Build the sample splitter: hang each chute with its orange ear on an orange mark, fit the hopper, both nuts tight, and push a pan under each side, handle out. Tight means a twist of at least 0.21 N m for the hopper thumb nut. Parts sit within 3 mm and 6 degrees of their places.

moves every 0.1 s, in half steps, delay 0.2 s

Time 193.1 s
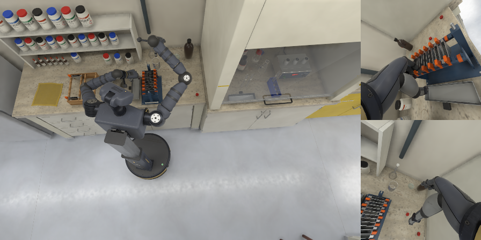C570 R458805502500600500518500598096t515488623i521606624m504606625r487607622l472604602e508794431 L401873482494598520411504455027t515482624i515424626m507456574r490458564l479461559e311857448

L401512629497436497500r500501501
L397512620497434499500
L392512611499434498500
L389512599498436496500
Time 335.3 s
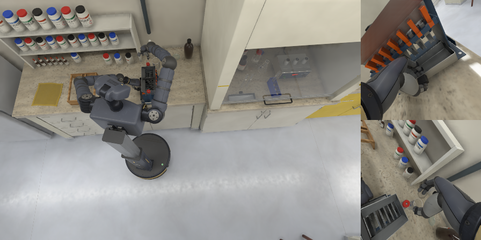C570 R429844517500600500439500579044t515517624i524576625m506576625r490540566l479539560e484763438 L403914480510599501401510492024t516475624i524436626m507436625r490457556l478458551e309835449

hold
L500500500t501487497i499507498m500504499
L500498500t499500500i500501500m500501500
L500498500499500498500t500501500i500499500m500499500
L498498501501500493500t500502500i500497500m500497500
L497496499500500487500t500503500i500496500m500496500
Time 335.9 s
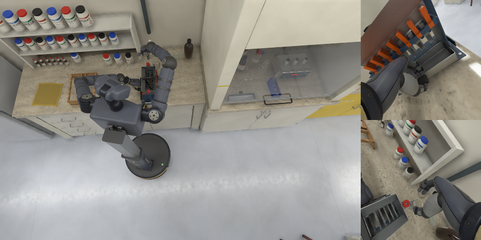C570 R429844517500600500439500579044t515517624i524576625m506576625r490540566l479539560e484763438 L404914479510600501401510492025t516476625i524436626m507436625r490457556l478458551e310835450

L496494500502500479500t500506500i500490500m500492500r500501502l500501501
L494494501501498473500t500507500i500490500m500491500r500503503l500502505
L494494501502498471500t500503500r500502506l500501504
L497494503503500472500r500501504l501502504
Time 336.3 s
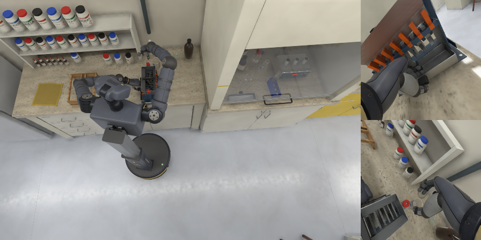C570 R429844517500600500439500579044t515517624i524576625m506576625r490540566l479539560e484763438 L404913479519598501402519492035t516480625i524430626m507431625r490457556l478459551e307838446

L503494503504500474500l501501504
L512496501502500479500r500500502l501500504
L512498501501500484500r500500502
L512498501501500488500t499499500r500500502
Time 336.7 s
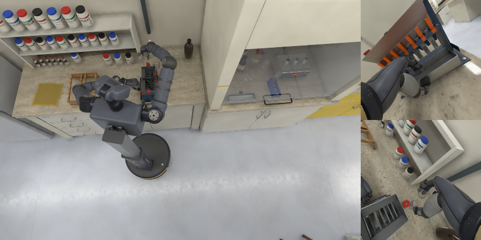C570 R429844517500600500439500579044t515517624i524576625m506576625r490540566l479539560e484763438 L404911480536593503407536492045t516483625i524423626m507424625r490460561l478461556e304846437

L506500499501500493500r500500502l500500501
L504500500t499498499i500501499r500500502
Lr500500502
hold
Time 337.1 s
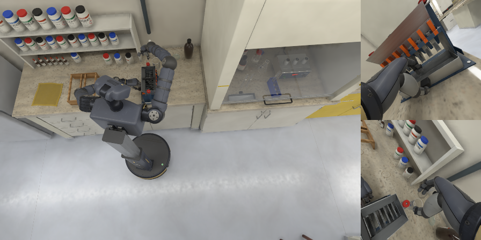C570 R429844517500600500439500579044t515517624i524576625m506576625r490540566l479539560e484763438 L406911480546589504412546492045t515484625i524423626m507424625r490460564l479461559e305851433

Lt500499500
L499500498
L495498498500500504500
L488496499499500507500
L479486498501500506500e480472509
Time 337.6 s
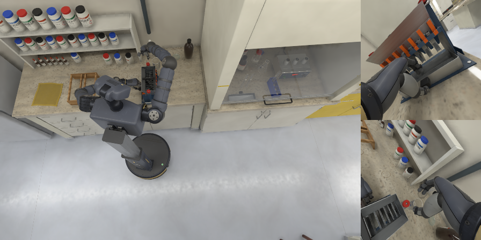C570 R429844517500600500439500579044t515517624i524576625m506576625r490540566l479539560e484763438 L406911480547588504412547492044t515483624i524424625m507424625r490460566l479461560e305851433

L472478497500500504500t500501500
L471468498499500498500
L472468497499500494500
L480474496501500493500
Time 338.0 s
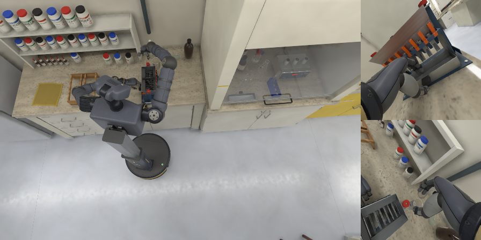C570 R429844517500600500439500579044t515517624i524576625m506576625r490540566l479539560e484763438 L402908480543590504410543492043t515482624i524424625m507424625r490460566l479461560e301846434

L488482497
hold
L498498501499500498500
hold
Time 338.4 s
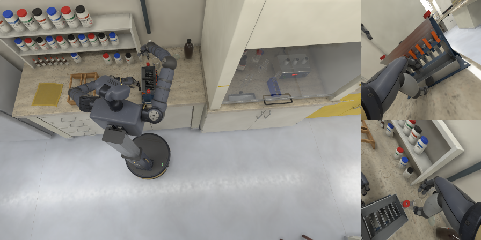C570 R429844517500600500439500579044t515517624i524576625m506576625r490540566l479539560e484763438 L398903479546589504412546492044t515483624i524424625m507424625r490460566l479461560e297844431

hold
hold
hold
hold
L503490501500496504500
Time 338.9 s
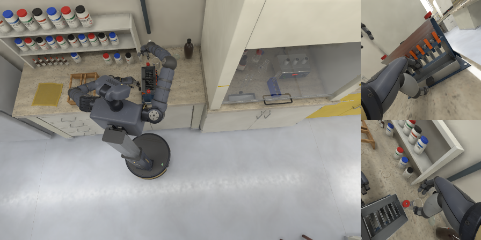C570 R429844517500600500439500579044t515517624i524576625m506576625r490540566l479539560e484763438 L398902479547588504412547492044t515483624i524424625m507424625r490460566l479461560e297845431

L504478500501492506500
L506460499500486509500
L507448497497480512500e479420540
L508446498498478514500e486406551
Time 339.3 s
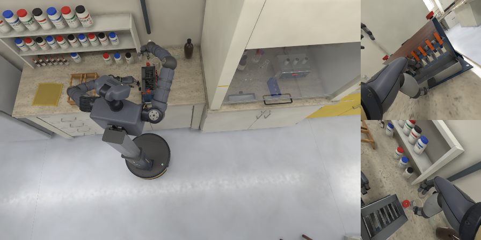C570 R429844517500600500439500579044t515517624i524576625m506576625r490540566l479539560e484763438 L398899479544590506411544488044t515483624i524424625m507424625r490460566l479461560e296842432

L505454498498482510500e495418542
L505462498497486508500
L507464497494486507500
L505464498495486509500
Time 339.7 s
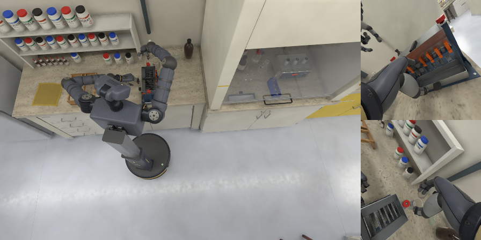C570 R429844517500600500439500579044t515517624i524576625m506576625r490540566l479539560e484763438 L399890479536593510410537477044t515483624i524424625m507424625r490460566l479461560e293825441

L504464498497486508500
L506448499495480513500
L513416500491466519500
L517390503488454523500
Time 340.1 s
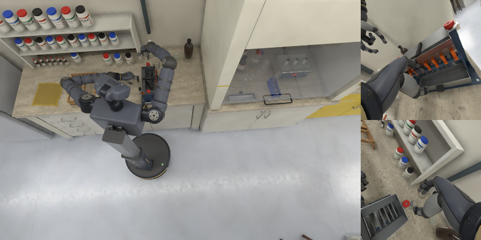C570 R429844517500600500439500579044t515517624i524576625m506576625r490540566l479539560e484763438 L400881479528595511411530465044t515483624i524424625m507424625r490460566l479461560e292824441

L517382503485452525500e551468558
L516392501484458523500e559454566
L513412500486466517500e559456557
L508436498488474512500e550466541
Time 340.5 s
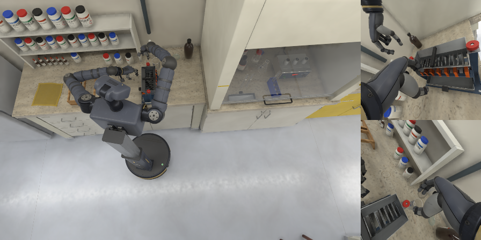C570 R429844517500600500439500579044t515517624i524576625m506576625r490540566l479539560e484763438 L402859479509599508423512437044t515483624i524424625m507424625r490460566l479461560e298822447

L504458498491482509500e532474527
L502476499495490504500
L502490499
hold
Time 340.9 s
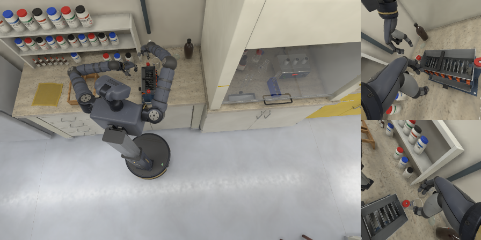C570 R429844517500600500439500579044t515517624i524576625m506576625r490540566l479539560e484763438 L404847479500600501435501424044t515483624i524424625m507424625r490460566l479461560e307814456

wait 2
R497498499501500502500
R486496498503498507500
R468492497507496515500e504504500
R453486497508494523500e508510503
